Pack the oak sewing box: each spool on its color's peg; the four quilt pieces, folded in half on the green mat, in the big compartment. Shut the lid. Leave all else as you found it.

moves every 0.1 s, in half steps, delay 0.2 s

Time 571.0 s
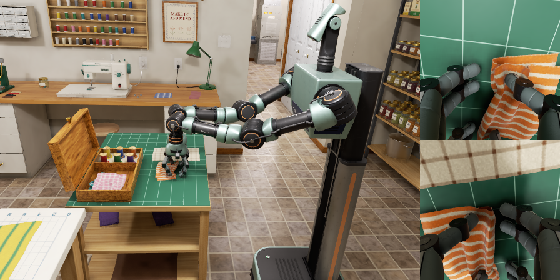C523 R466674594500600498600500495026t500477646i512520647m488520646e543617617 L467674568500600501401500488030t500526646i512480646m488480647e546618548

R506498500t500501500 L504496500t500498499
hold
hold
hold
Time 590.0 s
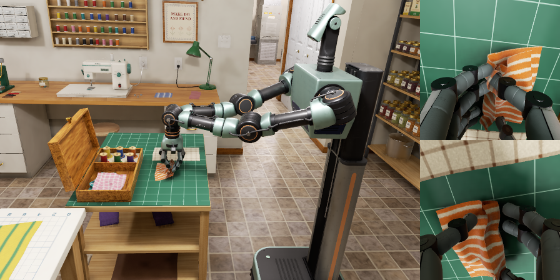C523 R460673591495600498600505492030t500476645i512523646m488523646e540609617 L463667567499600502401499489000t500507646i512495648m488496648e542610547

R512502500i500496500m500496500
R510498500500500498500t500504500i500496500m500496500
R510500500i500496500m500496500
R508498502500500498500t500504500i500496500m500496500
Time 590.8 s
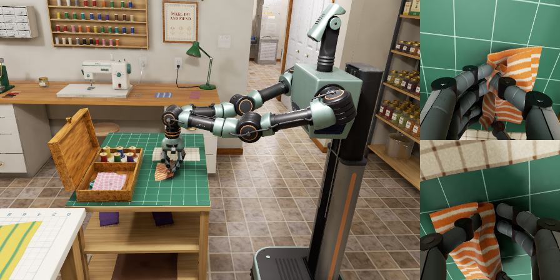C523 R462674591497600497600502491014t500484645i512515646m488515646e540610617 L463667567499600502401499489000t500507646i512495648m488496648e542610547

Ri500495500m500496500
Rt500504500i500495500m500496500
Rt500504500i500495500m500496500
Ri500495500m500496500
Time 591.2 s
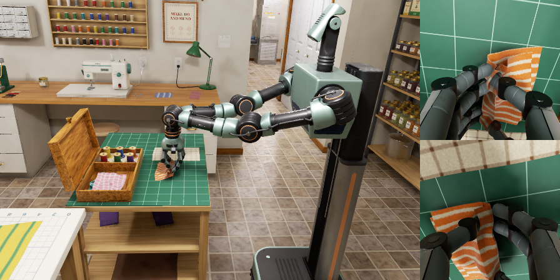C523 R463674591498600498600502492005t500488645i512510646m488511646e540610617 L463667567499600502401499489000t500507646i512495648m488496648e542610547

Rt500504500i500495500m500495500
Rt500504500i500495500m500495500
Rt500505500i500495500m500495500
Rt500504500m500494500
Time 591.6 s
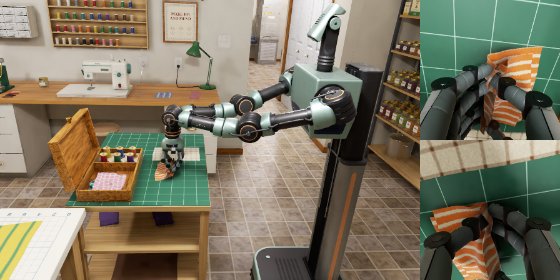C523 R463674591498600498600502492000t500491645i512505647m488507647e540610617 L463667567499600502401499489000t500507646i512495648m488496648e542610547

Rt500507497i500493497m500494498
Rt500513494i500488494m500490495
Rt500517492i500485493m500487494
Rm500488494
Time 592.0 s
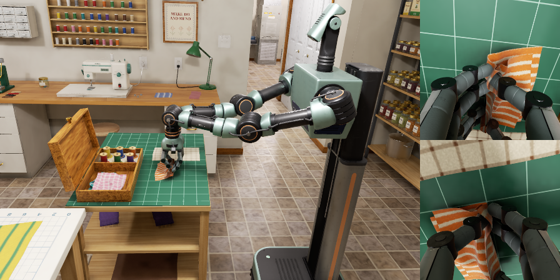C523 R463674591498600497600502492000t500492647i512505648m488504648e540610617 L463667567499600502401499489000t500507646i512495648m488496648e542610547

Rm500488494 L504496500498500502500
R506494502
R506490502 L506494500
R504484502 L506488498
R504480500 L506484498
R504474500 L504480500
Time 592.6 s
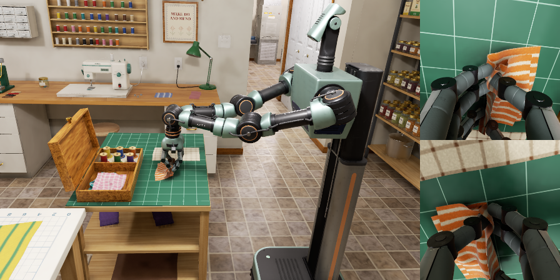C523 R463673591498600497600502492000t500492647i512505648m488503647e540610617 L463667567498600501401498489000t500507646i512495648m488496648e542611547

R504470500 L504478500
R504470502 L504476500
R504470502 L506478500
R504470500 L506478500
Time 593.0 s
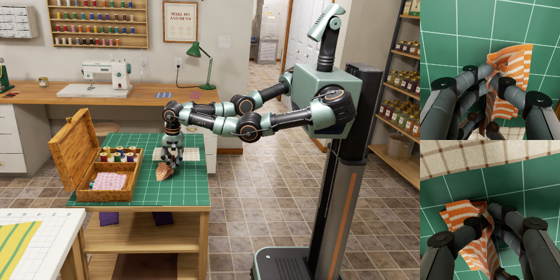C523 R463668591498600498600502492000t500492647i512505648m488503647e540610616 L463663567498600501401498489000t500507646i512495648m488496648e542610548

R504470500 L506478498
R504472500 L504480498
R504478500 L504482500
R504482502 L504486500
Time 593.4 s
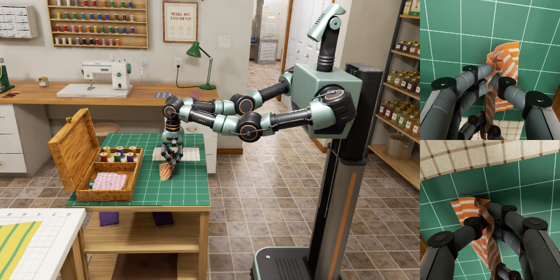C523 R462662591498600497600502492000t500492647i512505648m488503647e540609616 L464659567498600501401498489000t500507646i512495648m488496648e542610548

R504488502
hold
hold
L504496498
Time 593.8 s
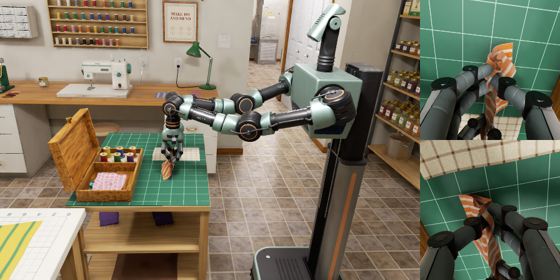C523 R462659591498600497600502492000t500492647i512505648m488503647e540608616 L464657567498600501401498489000t500507646i512495648m488496648e542609548

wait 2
L504498500
hold
R502498500
hold
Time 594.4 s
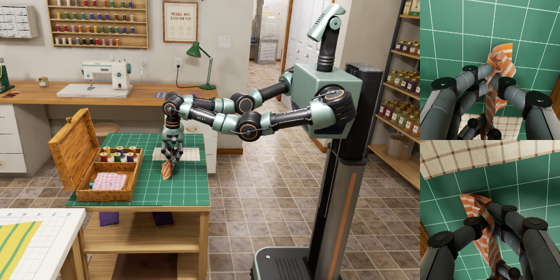C523 R462659591498600497600502492000t500492647i512505648m488503647e540608616 L464657567498600501401498489000t500507646i512495648m488496648e542609548

hold
hold
R504494502 L504494500
R504488500 L504488500
R504480500 L504480500
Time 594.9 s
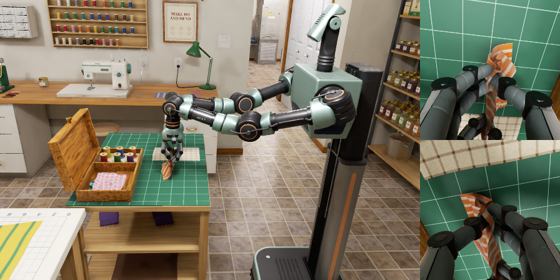C523 R462659591498600498600502492000t500492647i512505648m488503647e539608616 L464657567498600501401498489000t500507646i512495648m488496648e542609548

R504472500 L504474500
R506466500 L504468500
R506462500 L504462500
R506460500 L504460498
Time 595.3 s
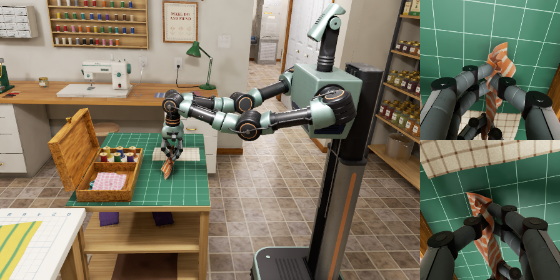C523 R462656591498600498600502491000t500492647i512505648m488503647e539607616 L464653567498600501401498489000t500507646i512495648m488496648e542608548

R504462502 L504460498
R504460502 L504460498
R504460500 L504462500
R504460500 L504460500
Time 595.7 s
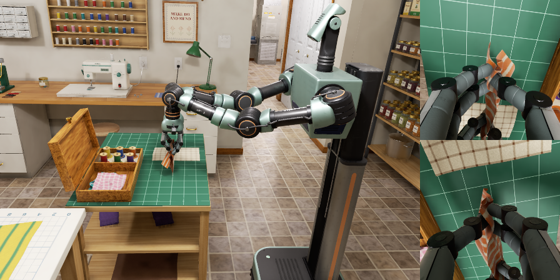C523 R462648591498600497600502492000t500492647i512505648m488503647e539605616 L464646567498600501401498489000t500507646i512495648m488496648e541606548

R504462500 L504462500
R506462502 L504462500
R506462500 L504462500
R504464500 L504464500
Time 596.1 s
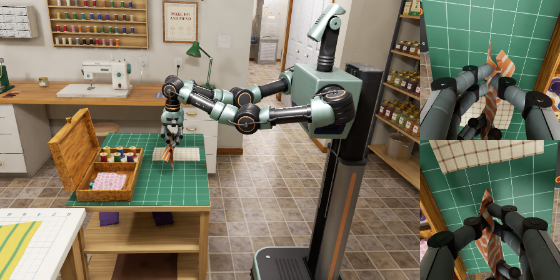C523 R462640591498600498600502492000t500492647i512505648m488503647e538601615 L464638567498600501401498489000t500507646i512495648m488496648e539602548

R504470500 L504470498
R504478502 L504478498
R504486502 L502486500
L504492500
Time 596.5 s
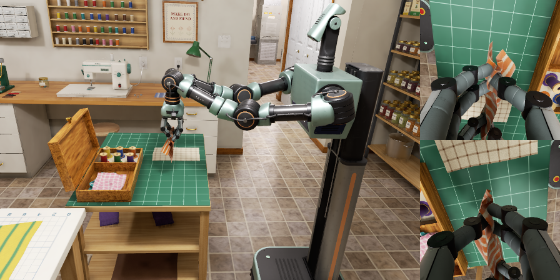C523 R462633591498600498600502492000t500492647i512505648m488503647e537597615 L464631567498600501401498489000t500507646i512495648m488496648e538598548

R504496500
hold
hold
hold
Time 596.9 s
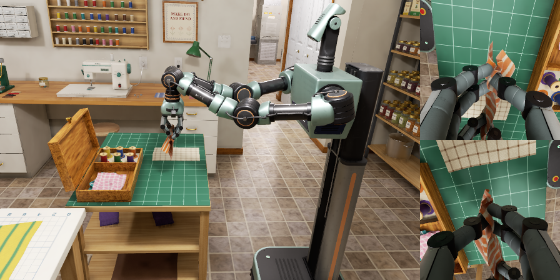C523 R462631591498600497600502492000t500492647i512505648m488503647e536596615 L464629567498600501401498489000t500507646i512495648m488496648e538597548

hold
L502500502
hold
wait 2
B501500500
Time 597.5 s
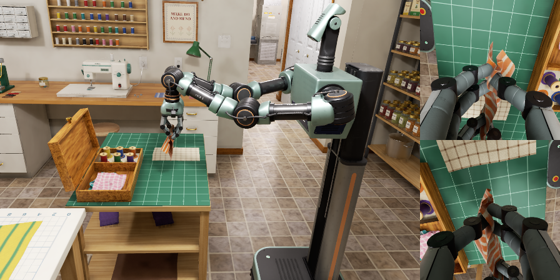C523 R462631591498600497600502492000t500492647i512505648m488503647e536596615 L463629568498600501401498489000t500507646i512495648m488496648e538596548

B506503501
B516509502
B528515502
B538521503
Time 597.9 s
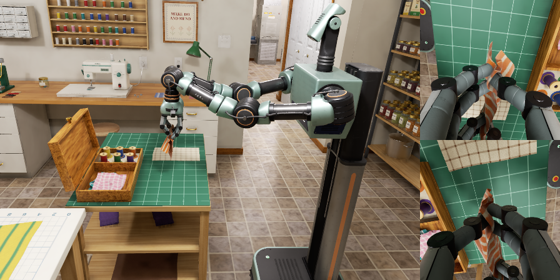C523 R461631590498600497600502492000t500492647i512505648m488503647e536596615 L463629567498600501401498489000t500507646i512495648m488496648e537596548

L492504492502500498500 B546525504
B551528505
B552528505
B552528505
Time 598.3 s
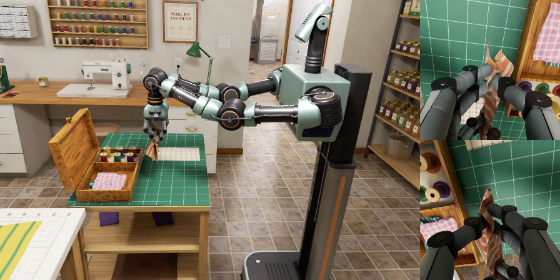C523 R444631578498600497600502493000t500492647i512505648m488503647e520596606 L445629555499600502401499488000t500507646i512495648m488496648e523595538

B549526504
L510494502 B545524504
B538520504
B528515503
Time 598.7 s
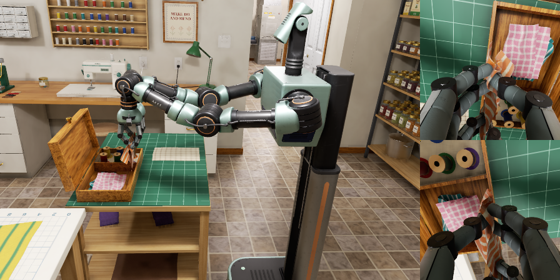C523 R423631563498600498600502494000t500492647i512505648m488503647e499596592 L424629540499600502401499486000t500507646i512495648m488496648e502596524

B518510502
hold
hold
hold
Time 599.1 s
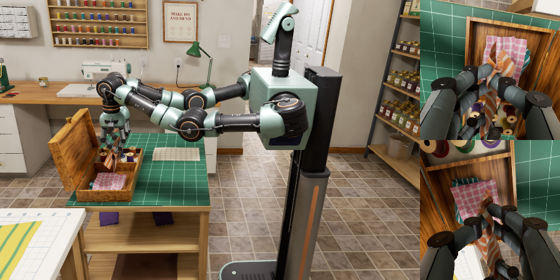C523 R412632555498600498600501495000t500492647i512505648m488503647e486597583 L413630532499600502401499486000t500507646i512495648m488496648e490596516

hold
hold
hold
hold
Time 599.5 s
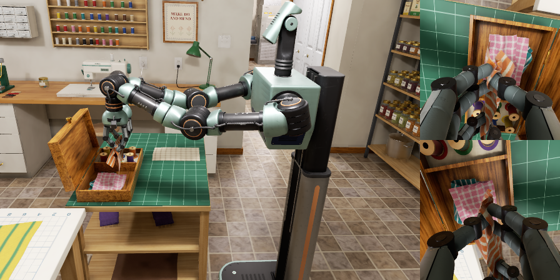C523 R413631556498600497600502495000t500492647i512505648m488503647e486596583 L415629533498600502401499486000t500507646i512495648m488496648e490596516

hold
R508496502
hold
hold
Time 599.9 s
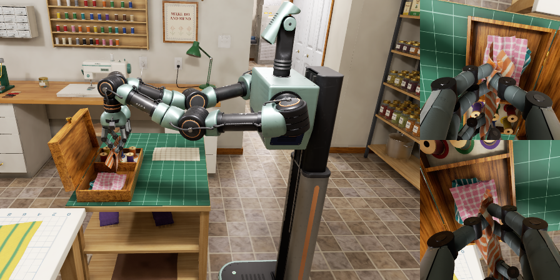C523 R413631556498600497600502495000t500492647i512505648m488503647e486596583 L414629533499600502401499486000t500507646i512495648m488496648e490596516

R504502500 L504502498
R506506500 L506506498
R510514503500500498500 L510514501500500498500
R512520503500500496500 L512520503500500496500
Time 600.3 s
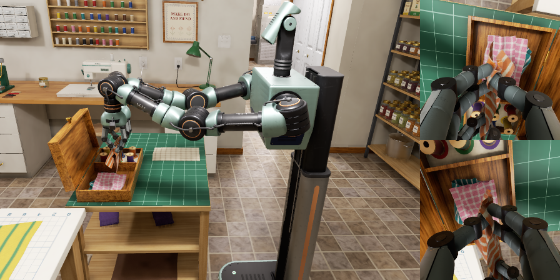C523 R413632556498600497600502495000t500492647i512505648m488503647e486597583 L415630533499600502401499486000t500507646i512495648m488496648e490596516

R512526503500498496500 L512526501500500496500
R512530503500498496500 L512530501500500496500
R512532501500500496500 L512532501
R512532501500500496500 L512534501500498496500
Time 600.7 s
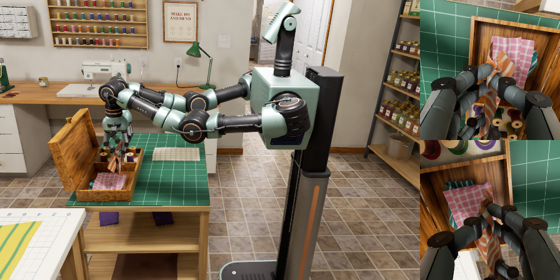C523 R414637556501600498600499496000t500492647i512505648m488503647e487599583 L416635533501600502401501486000t500507646i512495648m488496648e490599516

R510530503498500496500 L510532501
R510532503498500496500 L510532499502500496500
R508528502498500498500 L508528500
R508524500 L508524498
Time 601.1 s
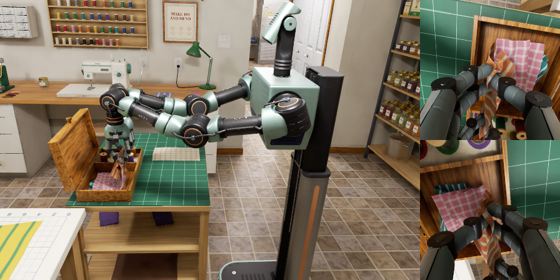C523 R416644556504600497600496495000t500492647i512505648m488503647e488603583 L418642533504600502401504485000t500507646i512495648m488496648e492603516

R506516500498500500500 L508516500502500500500
R506508500 L506508500
R504504502 L504504500
hold
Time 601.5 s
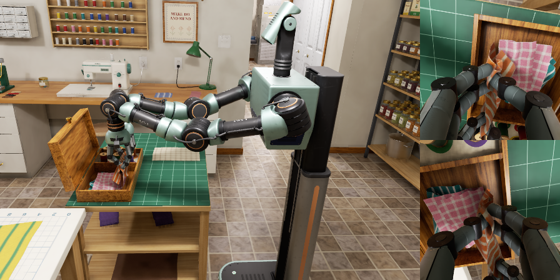C523 R417649556505600496600495496000t500492647i512505648m488503647e488606584 L419647533505600504401505485000t500507646i512495648m488496648e493606516

R504500500 L502500500
R502502500 L502504498
R500508500500500502500 L500508498500500504500
R498514500500500506500 L498514500500500506500
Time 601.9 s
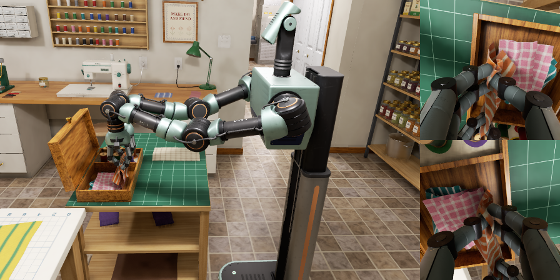C523 R417650556505600496600495496000t500492647i512505648m488503647e488606584 L418648533505600504401505485000t500507646i512495648m488496648e493606516

R496518500498500508500 L496518500502500506500
R494520500498500508500 L494518500502500506500
R490518501498500508500 L492520498502500508500
R490520499498500508500 L490520497502500508500
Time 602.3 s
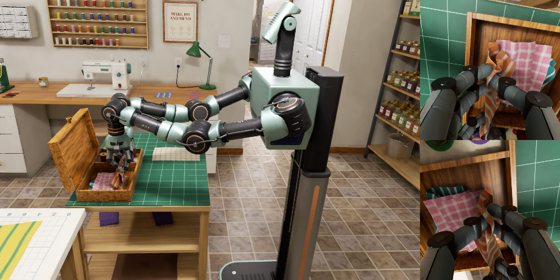C523 R415653556501600495600499496000t500492647i512505648m488503647e489608584 L417651533501600504401502485000t500507646i512495648m488496648e493609516

R488516499498500508500 L488518497502500508500
R488516499498500508500 L486516499502500508500
R486514499498500508500 L486516499502500508500
R486514499498500508500 L486514497502500508500
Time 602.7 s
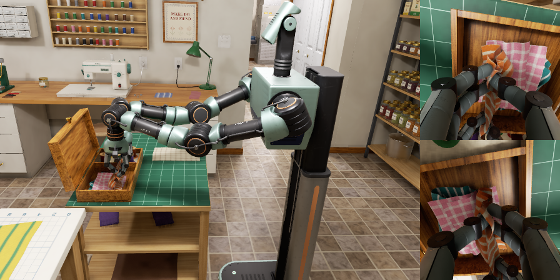C523 R412658556496600493600504496000t500492647i512505648m488503647e490610584 L414656533496600506401497485000t500507646i512495648m488496648e494611515

R486512501498500508500 L486514497501500510500
R486512501497498510500 L484514497501500512500
R486512499497498512500 L484514499501500512500
R486510499497500512500 L482510499501500510500
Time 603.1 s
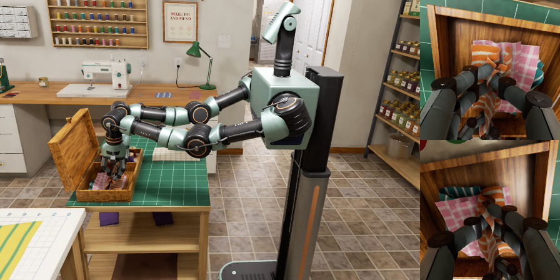C523 R408661556490599491599509496000t500492647i512505648m488503647e490611585 L410660533489599507402490485000t500507646i512495648m488496648e494612514

R486510499499500510500t500516492 L482510497499500510500
R484508499499500510500 L482510497499500512500
R484506499497500512500 L482510497501500512500
R484506501497500512500 L482510497501500512500
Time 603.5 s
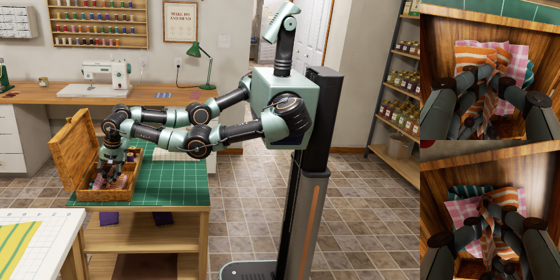C523 R404664555483598490599517496000t500492647i512505648m488503647e490612585 L405662532482598507403483485000t500507646i512495648m488496648e494612514

R484504501497500514500 L482508497501500512500
R484504499497500514500 L484508499501502512500
R486506499497500512500 L484506499501502512500
R486502499499500510500 L486504499501500510500
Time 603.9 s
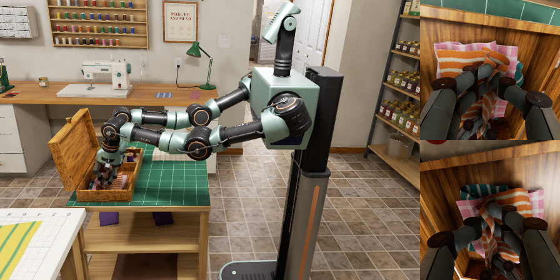C523 R400665555474596488597525496000t500492646i512505648m488503647e491614586 L400665532474596508404475485000t500507646i512495648m488496648e495613513

R492500500500500506500 L490502499500500508500
R496498500500500504500 L496500500500500506500
L502500500
R504498502500500502500
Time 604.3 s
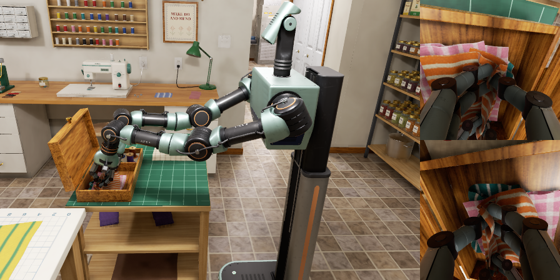C523 R396666555469594487595531495000t500492646i512505648m488503647e491614586 L397666531467594508406469485000t500507646i512495648m488496648e495614513

R504498500
hold
hold
hold
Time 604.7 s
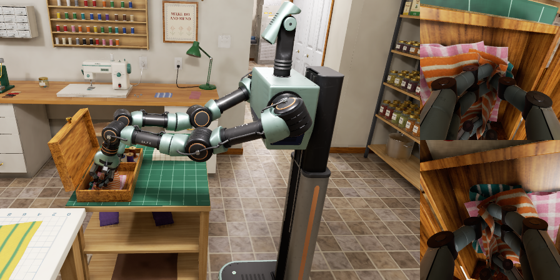C523 R396667555468594487595532495000t500492646i512505648m488503647e491615586 L397666531467594508406468485000t500507646i512495648m488496648e495614513

hold
R504494500 L502494500
R502490500 L502488500
R500482502500500502500 L502482500500500502500
R498478502498500504500 L500476500
R496472502 L498470500502500504500
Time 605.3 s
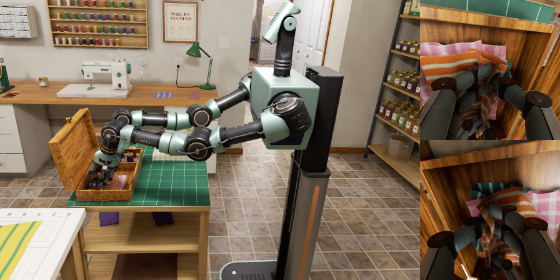C523 R396666554468594487595532495000t500492646i512505648m488503647e491614586 L396665531467594508406468485000t500507646i512495648m488496648e495614513

R494468500500498504500 L496464500
R494466500500498504500 L496468498500502504500
R494470500498500504500 L494466498500502506500
R490468501498500504500 L494464498502500506500
